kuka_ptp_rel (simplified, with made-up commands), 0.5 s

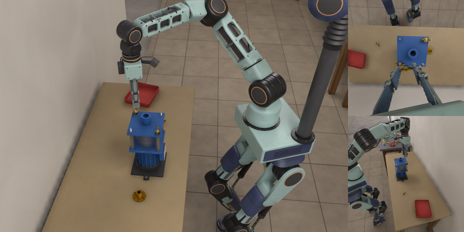R joints 62 49 87 87 -49 89 -153, 521 -111 344, 0 -1 -100, 6 100 -1, 40. Torso joints 357. Base. Camera 649 969 1212, -19 -72 -66, -97 25 0

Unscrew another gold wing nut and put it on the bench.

PTP_REL {A1 15.33, A2 -0.30, A3 -4.31, A4 9.33, A5 0.02, A6 -9.22, A7 15.01}
GRIP(29.0)
SET_torso({t1 1.4})
